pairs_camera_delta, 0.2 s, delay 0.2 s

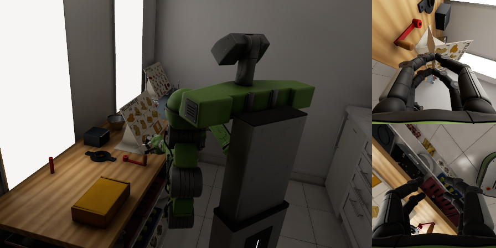R 44 123 1615, -27 70 66, 46 70 -55, 39, tips 19 -27 146, 18 28 147, -18 28 147, -18 -28 146. L -185 98 1429, -54 -1 84, -27 -94 -19, 0, tips 19 7 146, 18 -5 146, -18 -10 146, -18 2 145. Base. Camera 848, 8 -91 -40

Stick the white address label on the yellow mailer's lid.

R: position x=+1 y=+0 z=+2 rotation rx=-0.1 ry=-0.1 rz=+0.1 grip=+1 thumb thumb_x=+0 thumb_y=+0 thumb_z=+0 index index_x=+0 index_y=+0 index_z=+0 middle middle_x=+0 middle_y=+0 middle_z=+0 ring ring_x=+0 ring_y=+0 ring_z=+0 | L: position x=+2 y=-1 z=+2 rotation rx=-0.1 ry=+0.0 rz=+0.1 thumb thumb_x=+0 thumb_y=-4 thumb_z=-2 index index_x=+0 index_y=+6 index_z=-2 middle middle_x=+0 middle_y=+7 middle_z=-3 ring ring_x=+0 ring_y=-5 ring_z=-2 | base forward=-19 left=+23 turn_left=+2.4
